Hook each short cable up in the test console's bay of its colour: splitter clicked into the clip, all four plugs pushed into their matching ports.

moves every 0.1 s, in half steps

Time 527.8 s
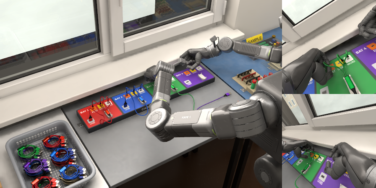C541 R553766605443563448433500574006t517532606i518562608m506544574r490541566l479539559e665730574 L520777590512598519551510415000t518463606i519447608m507457565r490459558l479460552e519735480

L502506496m500499498r499499499l500499499
hold
L502508496
Li502509495m500499500r500499499l500499499
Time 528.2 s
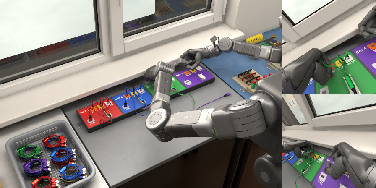C541 R553766605443563448433500574006t517532606i518562608m506544574r490541566l479539559e665730574 L520777589512597519551510415000t518463606i519447608m507456563r490459557l478459552e519735480

hold
hold
L502500498t502487493i502513492r500499500
L500494500498498500500t502486493i502514491
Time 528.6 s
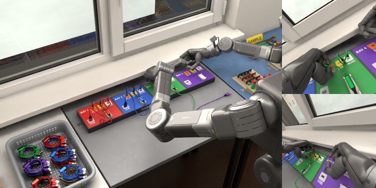C541 R553766605443563448433500574006t517532606i518562608m506544574r490541566l479539559e665730574 L520777589512598519551510415000t518463605i520447608m507455563r490458556l478458551e519736480

L504490500498488504500t502485492
L506486497497480508500
L506486497499484508500i503514490
L502490500
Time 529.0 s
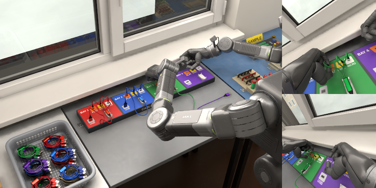C541 R553766605443563448433500574006t517532606i518562608m506544574r490541566l479539559e665730574 L520775589506598518559511420000t517463606i519447608m507455563r490457556l478458551e521736482

hold
hold
hold
L500498498
L500500496
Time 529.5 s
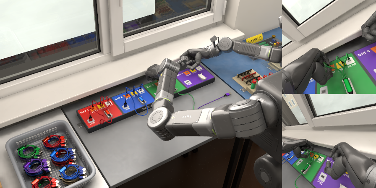C541 R553766605443563448433500574006t517532606i518562608m506544574r490541566l479539559e665730574 L520775589506598518559511420000t517463606i519447608m507455563r490457556l478458551e521736482

L500502496
L500504498
hold
L502502498
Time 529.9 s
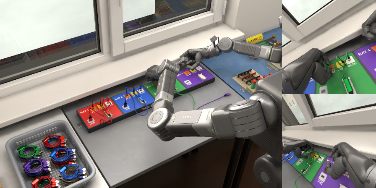C541 R553766605443563448433500574006t517532606i518562608m506544574r490541566l479539559e665730574 L520776589506598518559511420000t517463606i519447608m507455563r490457556l478458551e521736482

L502502498
hold
L502502496
L502502496
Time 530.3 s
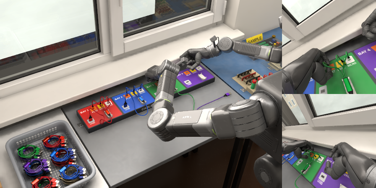C541 R553766605443563448433500574006t517532606i518562608m506544574r490541566l479539559e665730574 L520777589506598518559511420000t517463606i519447608m507455563r490457556l478458551e521736482

hold
hold
L500502498t504480488i505519485
Lt504479486i505520483
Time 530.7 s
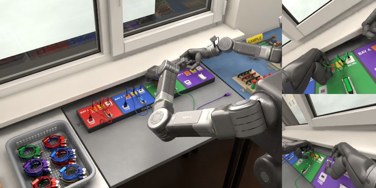C541 R553766605443563448433500574006t517532606i518562608m506544574r490541566l479539559e665730574 L520777589506598518559511420000t517463606i519447608m507455563r490457556l478458551e521737482

L502502498t504478486i505521483
L502504498
L502506496
L500508496
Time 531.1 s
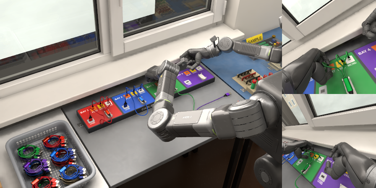C541 R553766605443563448433500574006t517532606i518562608m506544574r490541566l479539559e665730574 L520777589506598519559512420000t517463606i519446608m507455563r490457556l478458551e521737482

L502510496
hold
L502512496
L502514496
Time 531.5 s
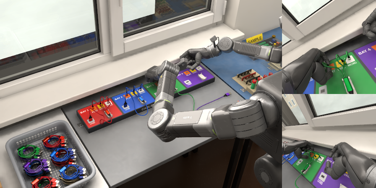C541 R553766605443563448433500574006t517532606i518562608m506544574r490541566l479539559e665730574 L519778589506598519559512420000t517463606i519446608m507455563r490457556l478458551e521737481

hold
hold
hold
L502510496t505474481i506525477
L502512496t506473480i507526476
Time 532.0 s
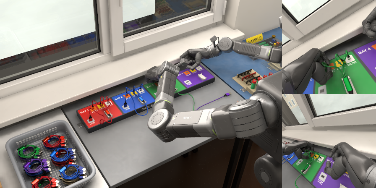C541 R553766605443563448433500574006t517532606i518562608m506544574r490541566l479539559e665730574 L519778589506598519559512420000t517462606i519446608m507455563r490457556l478458551e521737481

L504514496
L504514496i507526475
L501516494
L501518494
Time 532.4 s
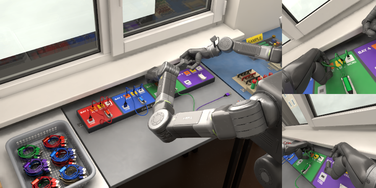C541 R553766605443563448433500574006t517532606i518562608m506544574r490541566l479539559e665730574 L520779589506598519559512420000t517462606i519446608m507455563r490457556l478458551e521737481

L501518494
L501520494
hold
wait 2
L500512496t503486492i503516490
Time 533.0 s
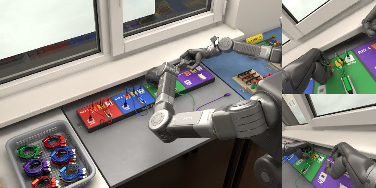C541 R553766605443563448433500574006t517532606i518562608m506544574r490541566l479539559e665730574 L520779589506598519559512420000t517462605i519445608m507455563r490457556l478458551e521738481

L500504496t500500501i500501500
L500498498t500501500i500499500
L498494496t500502500i500498500
L485484489t500503500i500497500
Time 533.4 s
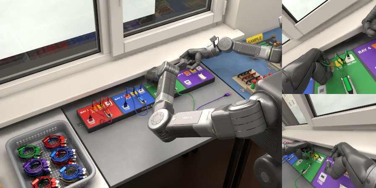C541 R553766605443563448433500574006t517532606i518562608m506544574r490541566l479539559e665730574 L519779589506598518559511420000t517463606i519444608m507455563r490457556l478458551e521737481

L472474481t500503500i500497500
L464450475500502500500t500505500i499494500m500501504r500501502l500502503e470472481
L468430479498508502500t500504501m500501506r500502506l500501503e464462485
L487432491495530511500m500500506r500501505l500501503
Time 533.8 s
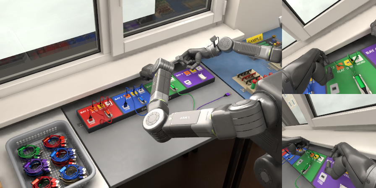C541 R553766605443563448433500574006t517532606i518562608m506544574r490541566l479539559e665730574 L513770585505598517557511419006t517468606i518439608m507456566r490458559l478459553e515732478

L514452505492552517500m499500506r500501503l501503504
L530468515490564521500m499501505r500500502l501502504
L536480519490566521500m500501504r500500502
L538486519492568523500m500500502r500500502
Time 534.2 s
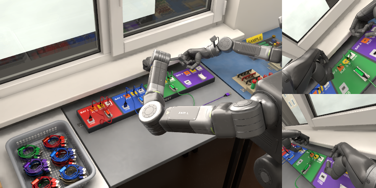C541 R553766605443563448433500574006t517532606i518562608m506544574r490541566l479539559e665730574 L517763587497599510518510402007t517469606i518437608m506457573r490459563l479461557e513725480

L538488517494568523500m500500501r500500502l500500502
L533490513498566524500m500500501r500500502
L533492511502566524500
L533496509504568524500r500501501
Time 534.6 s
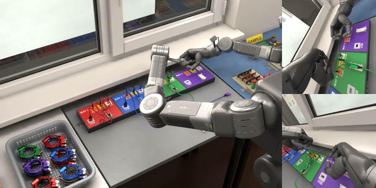C541 R553766605443563448433500574006t517532606i518562608m506544574r490541566l479539559e665730574 L524761590485598512469507405007t517469606i518437608m506457574r490459565l478461559e513722485

L533498509506568524500r500501501
L529500509506564524500
L527506508506560522500
L518516504505544514500
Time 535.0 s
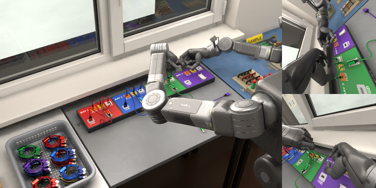C541 R553766605443563448433500574006t517532606i518562608m506544574r490541566l479539559e665730574 L529761593478594525429502429007t517469606i518437608m506457574r490460566l478461559e516721489

L512526501503524508500
L504532500
L502530500
L502518498
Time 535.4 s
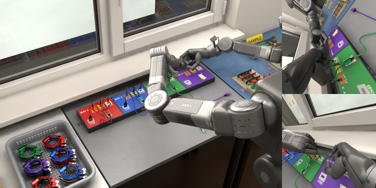C541 R553766605443563448433500574006t517532606i518562608m506544574r490541566l479539559e665730574 L531767594478593528422501437007t517469606i518438608m506457574r490460566l478461559e518723490

L500508496500500500500
hold
Li499500500
hold
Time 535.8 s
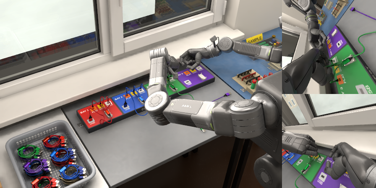C541 R553766605443563448433500574006t517532606i518562608m506544574r490541566l479539559e665730574 L531768593478593528422501437007t517469606i518438608m506457574r490460566l478461559e518724490

hold
Lt500495500i500505500
hold
hold
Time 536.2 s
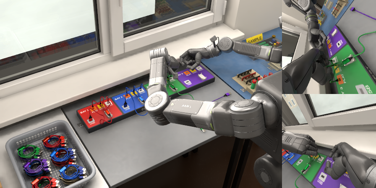C541 R553766605443563448433500574006t517532606i518562608m506544574r490541566l479539559e665730574 L531769593478593528422501437002t517465606i518441608m506457574r490460566l478461559e518724490

Li500505500
Lt500499500
Lt500499500i500505500
Lt500498500i500505500
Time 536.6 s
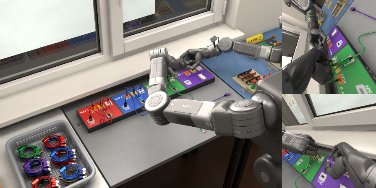C541 R553766605443563448433500574006t517532606i518562608m506544574r490541566l479539559e665730574 L531769593478593528422501437000t517463606i519445608m506457574r490460566l478461559e518724490

Lt500497500i500505500
Lt500496500i501505499
Lt500496500i501504499
Lt500495500
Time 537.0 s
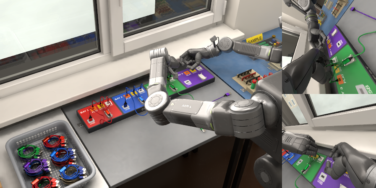C541 R553766605443563448433500574006t517532606i518562608m506544574r490541566l479539559e665730574 L531769593478593528422501437000t517460607i519450608m506457574r490460566l478461559e518724490

L502496500t500495499
L502494498t500495499i500503498
L502494498t501494499
L498490498t501494499e496490502
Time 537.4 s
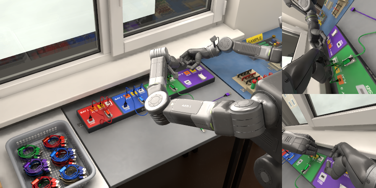C541 R553766605443563448433500574006t517532606i518562608m506544574r490541566l479539559e665730574 L531768593478593528422500437000t516459608i519449609m506457574r490460566l478461559e518724490

L494484501t502497497
L490486501t501496497i501505497m500500497r500499498l501499498
L488492503r500500497
L488496503m500500497l501500497
